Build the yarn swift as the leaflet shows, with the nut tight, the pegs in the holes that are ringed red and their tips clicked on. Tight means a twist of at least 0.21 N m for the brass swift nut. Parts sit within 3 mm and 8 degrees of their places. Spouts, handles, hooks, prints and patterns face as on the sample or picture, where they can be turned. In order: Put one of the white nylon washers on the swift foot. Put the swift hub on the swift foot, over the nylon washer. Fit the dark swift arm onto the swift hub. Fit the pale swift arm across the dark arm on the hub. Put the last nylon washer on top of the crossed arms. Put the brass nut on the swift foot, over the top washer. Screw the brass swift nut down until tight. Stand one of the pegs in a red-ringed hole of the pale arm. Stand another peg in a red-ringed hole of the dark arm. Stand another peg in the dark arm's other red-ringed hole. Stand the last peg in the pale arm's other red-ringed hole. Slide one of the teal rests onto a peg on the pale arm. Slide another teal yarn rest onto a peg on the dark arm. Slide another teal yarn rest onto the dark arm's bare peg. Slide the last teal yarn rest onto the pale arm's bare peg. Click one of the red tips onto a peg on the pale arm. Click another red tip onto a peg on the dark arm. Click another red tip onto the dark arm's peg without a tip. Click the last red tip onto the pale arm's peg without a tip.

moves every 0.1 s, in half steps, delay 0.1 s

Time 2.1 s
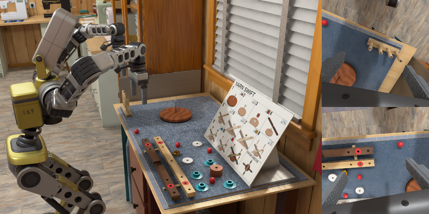C523 R472643603500600500458500591110e431591543 L444635679500600500457500591110e387592722

hold
R500496500 L500498500
R500488500e500488500 L500490500e500490500
R500478500e500476500 L500478500e500476500
R500468500e500466500 L500466500e500466500
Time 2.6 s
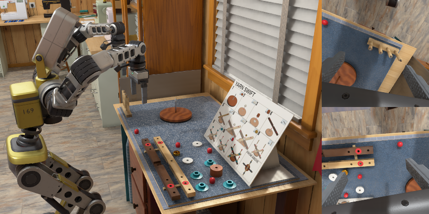C523 R472641603500600500458500591110e431590543 L444634679500600500457500591110e387591722

R500460500e500462500 L500458500e500460500
R500450500e500456502 L500450500e500456498
R500448500e498454502 L500448500e500456498
R500454500e500456502 L500454500e500458498
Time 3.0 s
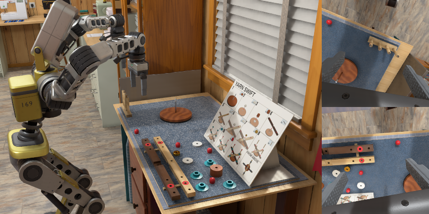C523 R472631603500600500458500591110e431582544 L444624679500600500457500591110e387583722

R500460500e500460500 L500460500e500458500
R500460500e500460500 L500460500e500458500
R500462500e500460500 L500462500e500460500
R500460500e500460500 L500460500e500460500
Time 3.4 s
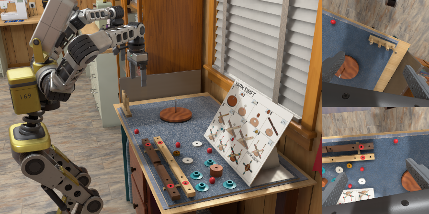C523 R472622603500600500458500591110e431573544 L444614679500600500458500591110e387574722

R500462500e500460500 L500462500e500460500
R500460500e500460500 L500460500e500460500
R500462500e500460500 L500462500e500460500
R500460500e500460500 L500460500e500460500
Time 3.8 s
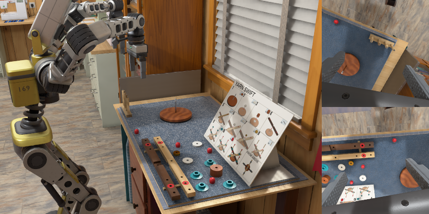C523 R472613603500600500458500591110e431564544 L444606679500600500458500591110e387565722

R500460500e500460500 L500460500e500460500
R500460500e500460500 L500460500e500460500
R500462500e502460500 L500462500e502460500
R500458500e500460500 L500458500e502460500
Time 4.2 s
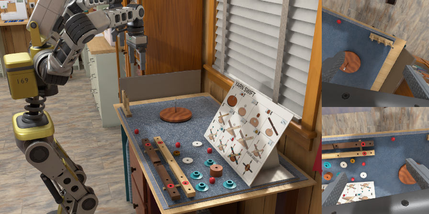C523 R472604603500600500458500591110e431555544 L444597679500600500457500591110e387556722

R500460500e500460500 L500460500e500460500
R500460500e500460500 L500462500e500460500
R500464500e502460500 L500464500e500460500
R500470500e502462498 L500468500e502462502
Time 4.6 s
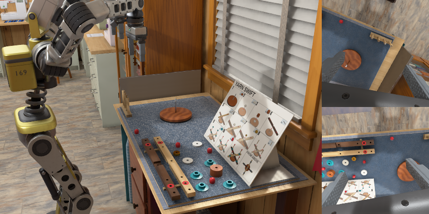C523 R472596603500600500458500591110e431546544 L444588679500600500458500591110e387548722

R500480500e502472498 L500478500e502472504
R500490500 Le500486502
hold
hold
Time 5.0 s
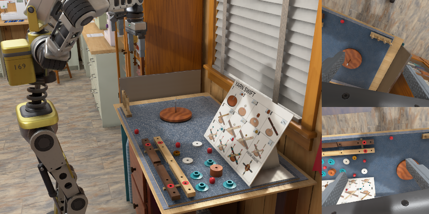C523 R471592603500600500458500591110e431540543 L444585679500600500457500591110e387542722

hold
hold
L491500512
L479500525502500498500
L459502550502500494500
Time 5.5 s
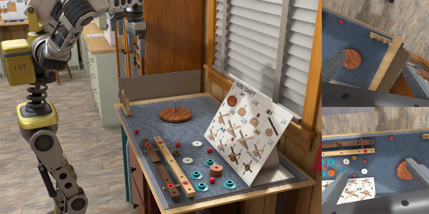C523 R472592603500600500458500591110e431540543 L443585681500600500458500591110e386542723

L444506569504500492500
L435508581505500490500e416512567
L433508582505500490500e410518565
L431508584504500492500e408530561
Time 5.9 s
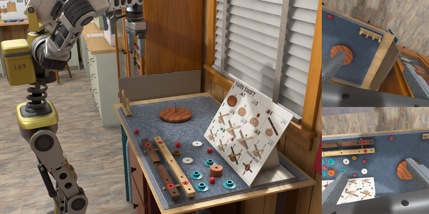C523 R471592603500600500458500591110e431540543 L430586696507600503458500591110e373544736

L433510584504500492500e409538555
L433510584504500492500e407546547
L431508584504500492500e408552541
L431508584504500492500e408560533
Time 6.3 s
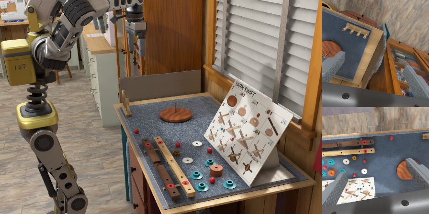C523 R471592603500600500458500591110e431540543 L416589714514599506458500591110e352552748

L433508582507500490500e410564525
L433510582507500490500
L435508579504500492500
L450508563504498494500
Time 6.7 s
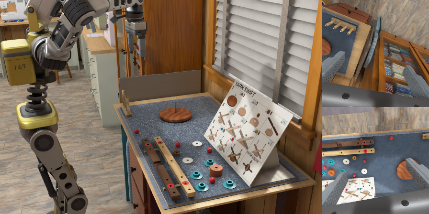C523 R471592603500600500458500591110e431540543 L401591732521597509458500591110e332566754

L468506542
L485502521
L496498508500500500500
hold
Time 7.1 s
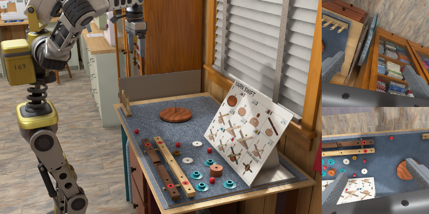C523 R471592603500600500458500591110e431540543 L395592740523597511457500590110e324576754

hold
L500500498
R502500498
R502500496500504500500
R503498490502508498500
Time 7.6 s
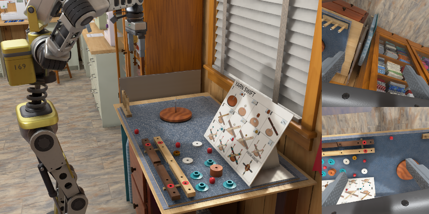C523 R472592603500600500457500591110e431540543 L395592740523597511457500590110e324576754

R505496486502512498500
R505496480502516498500
R507496476502522496500e483500485
R508496472504526496500e479500481
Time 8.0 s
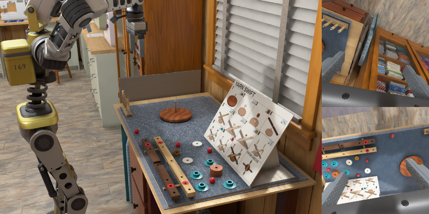C523 R473591600501600501466499594110e430541541 L395591740523597511457500590110e324576754

R508496468504528496500e479504479
R508498464506532496500e477510475
R508498462508534496500e476512471
R508498460508538496500e476514471
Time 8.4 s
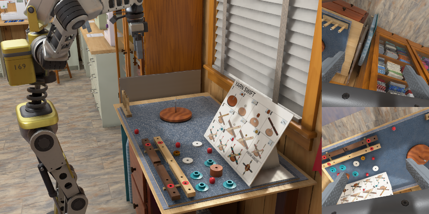C523 R474591593505600504487496599110e425542536 L395592740523597511457500590110e324576754

R506502458510542499500e476518469
R504504456510544499500e474522466
R504506456512544499500e474526466
R504510458514546501500e474530466
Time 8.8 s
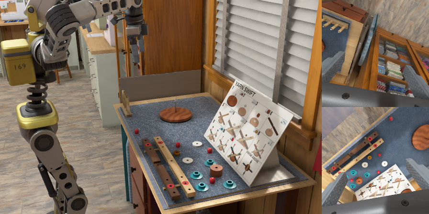C523 R476591584509599510517489598110e420546529 L395591740523597511457500591110e324576754

R504514462516548503500e476534469
R504518466518548505500
R502522470520548507500
R501526476520548507500e484544471
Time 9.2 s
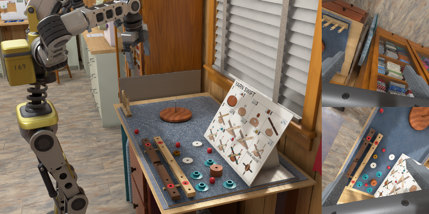C523 R476594576512598518550478584110e414554522 L395592740523597511457500590110e324576754

R501530482520548509500e489550473
R503532490521546511500e495552478
R504532500521544513500e499554480
R503534510521542515500e507550486
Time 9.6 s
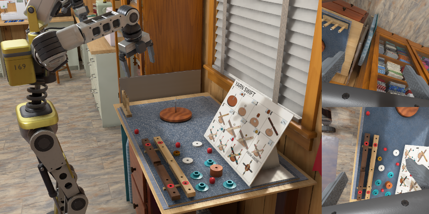C523 R477600572514595529578471556110e411565516 L395591740523597511457500591110e324576754

R503534518521540517500e511554489
R503532526519538519500e516552493
R504528536519536519500e524548499
R504526542517534519500e524542501
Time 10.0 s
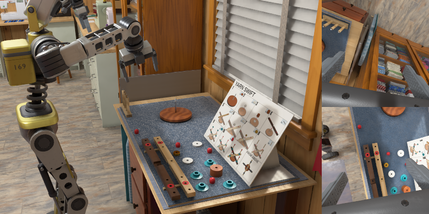C523 R478607576513591540594476525110e414576513 L395591740523597511457500591110e324576754

R503522548515532519500e528540504
R503518552513530521500e537534510
R501514558511528521500e537526512
R499512560509526519500e537518514
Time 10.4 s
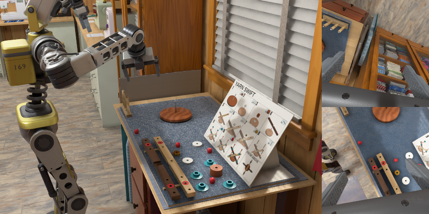C523 R478612586510587548599489499110e420585515 L395591740523597511457500590110e324576754

R499508558507526518500
R499504558503524516500e541510520
R497502556501524514500e539498522 Le498498498
R495498552499524512500e535488522 Le498500498
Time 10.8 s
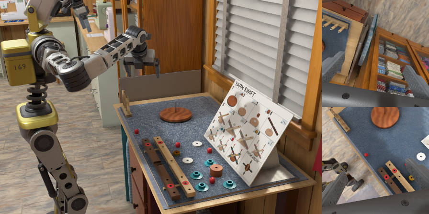C523 R478614599508586550598503480110e429588519 L395591740523597511457500591110e324576754

R495494548497524512500e531484524
R493494546495524510500e531478526
R496494540494526508500e527474522
R496494530494526506500e521468521
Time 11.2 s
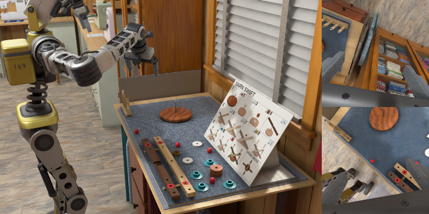C523 R477614610509588547592510463110e437585524 L395591740523597511457500590110e324576754

R497494526494526506500e517464519
R499494520494526502500e513468517
R501492516494526500500e509464517
R503492510494526500500e505462514
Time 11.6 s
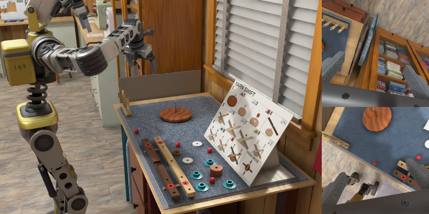C523 R476612615515590540583511445110e441578528 L395591740523597511457500590110e324576754

R506492504494526500500e503462514
R506492500494526498500e499462512
R506490498494524496500e495462510
R506490496496524496500e493466510
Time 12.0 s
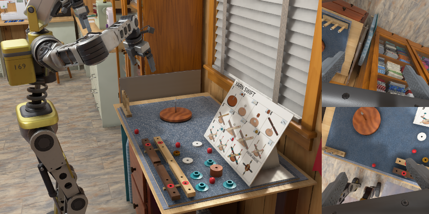C523 R478611617523592532570508429110e441569531 L395591740523597511457500590110e324576754

R506490492496524496500e492470506
R509490490496522496500e492472506
R509492490498518496500e492474506
R507492490498518496500e490476503
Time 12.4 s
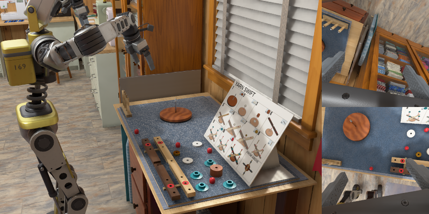C523 R479608615531592525557503418110e440562533 L395591740523597511457500590110e324576754

R505492490498516496500e490480503
R504494492498512496500e492484504
R504494492500510496500e494488504
R504496494500508498500e494488502
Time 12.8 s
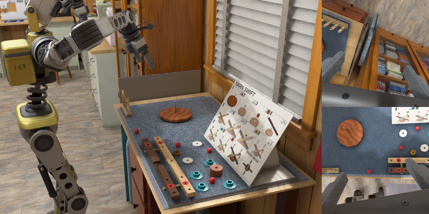C523 R480607613536591520547501412110e438558534 L395592740523597511457500590110e324576754

R504496496500506498500
R502498498
hold
hold
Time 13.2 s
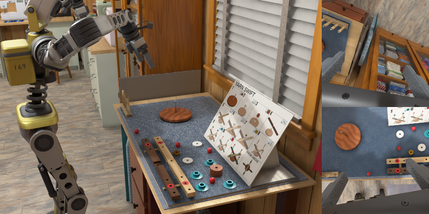C523 R481606612538590518543500410110e437556534 L395591740523597511457500590110e324576754

B502500500
B511500500
B526500500
B540500500
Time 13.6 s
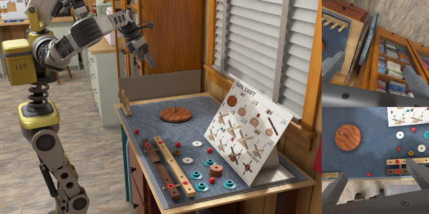C523 R483606613539590518543500410110e438556535 L397591741524597511457500590110e325576755

B546500500
B543500500
B531500500
B514500500
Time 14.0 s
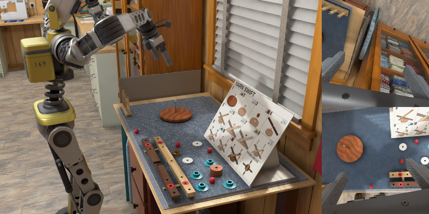C523 R501606622538591518543500410110e454557542 L415592749523597511457500590110e341576763

hold
hold
hold
hold
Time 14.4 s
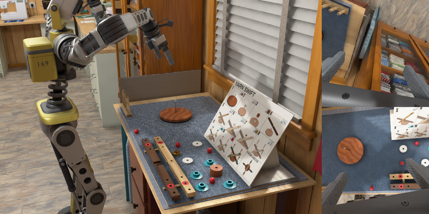C523 R502606622539590518543500410110e458556544 L415591750523597511457500591110e345576764

hold
hold
E500501
E495516
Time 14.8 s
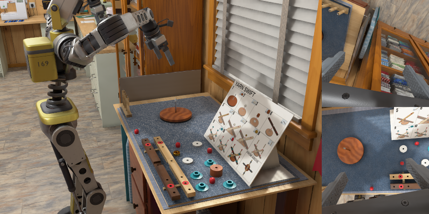C523 R502606622538590518543500410110e458556544 L415591750523597511457500590110e344576764

E487540
E479562
E478567
E484549
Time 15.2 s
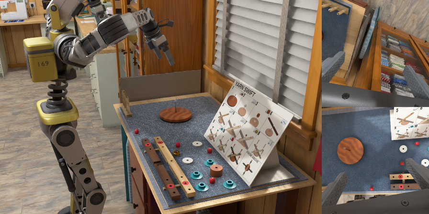C523 R502606622538590518543500410110e458556544 L416591750523597511457500590110e345576764

hold
hold
hold
hold
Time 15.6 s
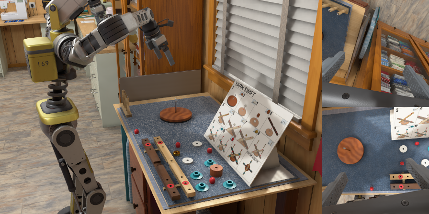C523 R502606622538590518543500410110e458556544 L416591750523597511457500590110e345576764

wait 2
R502484500e502504500
R504472496e506512498
R512490490500500502500e510524494
R519522485498500502500e514534491
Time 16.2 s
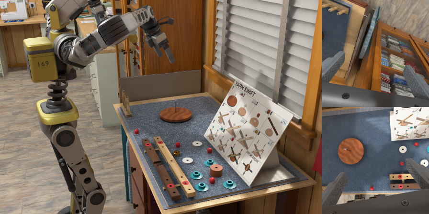C523 R502603622539590518543500410110e458558543 L416591750523597511457500590110e345576764

R529558479498500502500e515552487
R535582472498500504500e515564483
R539594468498500504500e511564486
R541596468498500504495e505554486
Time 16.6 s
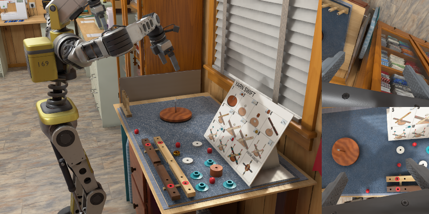C523 R508614617536592517543500410110e461568541 L416591750523597511457500590110e345576764

R541596468498500504500
R539594468498500504491
R539596468498500504500
R539596468498498504488
